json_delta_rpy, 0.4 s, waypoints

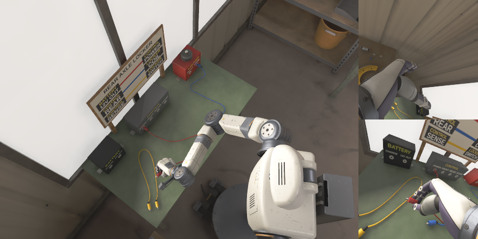R 535 -89 822, 25 12 -96, 67 -73 8, 7, tips 14 34 125, 25 56 127, 6 55 126, -10 41 57, -21 40 52. L 471 279 1371, 79 -54 -28, -42 -82 39, 96, tips 15 12 123, 21 -106 124, 4 -106 125, -13 -107 122, -28 -104 102. Base. Camera 338 229 2265, 10 -39 -92, -99 -16 -4

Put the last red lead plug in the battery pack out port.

{"right": {"position": {"x": 37.2, "y": -3.3, "z": 19.8}, "rotation": {"roll": 9.0, "pitch": -6.2, "yaw": -14.8}, "grip": 0.00, "thumb": {"thumb_x": 3.4, "thumb_y": 23.0, "thumb_z": -8.0}, "index": {"index_x": -3.4, "index_y": -12.9, "index_z": -4.9}, "middle": {"middle_x": -0.4, "middle_y": -8.9, "middle_z": -4.3}, "ring": {"ring_x": -0.1, "ring_y": 0.3, "ring_z": -0.6}, "little": {"little_x": 0.3, "little_y": 0.1, "little_z": -0.2}}, "left": {"position": {"x": 0.6, "y": 0.2, "z": -0.3}}, "base": {"forward": 0.3, "left": -0.2, "turn_left": 0.1}}
